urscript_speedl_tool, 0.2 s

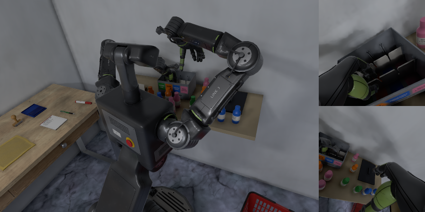R 94 434 880, 0 100 0, 67 0 75, 96, tips 15 -12 123, 21 106 124, 4 106 125, -13 107 122, -28 104 102. L 20 725 1189, 12 99 -6, -39 0 -92, 12, tips 15 -33 124, 23 -61 126, 7 -60 126, -10 -41 63, -22 -40 58. Base. Camera 797, -6 60 80, 99 10 0

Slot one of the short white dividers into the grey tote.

speedl(in_tool([0.000, 0.000, 0.000, 0.00, 0.00, 0.00]), a=5) # right
rq_move(0) # right
set_thumb([0.000, 0.000, 0.000]) # right
set_index([0.000, 0.000, 0.000]) # right
set_middle([0.000, 0.000, 0.000]) # right
set_ring([0.000, 0.000, 0.000]) # right
set_little([0.000, 0.000, 0.000]) # right
speedl(in_tool([0.000, -0.002, -0.004, 0.00, 0.00, 0.00]), a=5) # left
rq_move(223) # left
set_thumb([0.000, 0.000, 0.000]) # left
set_index([0.000, 0.000, 0.000]) # left
set_middle([0.000, 0.000, 0.000]) # left
set_ring([0.000, 0.000, 0.009]) # left
set_little([0.000, 0.000, 0.000]) # left
set_base([0.000, 0.000, 0.00])
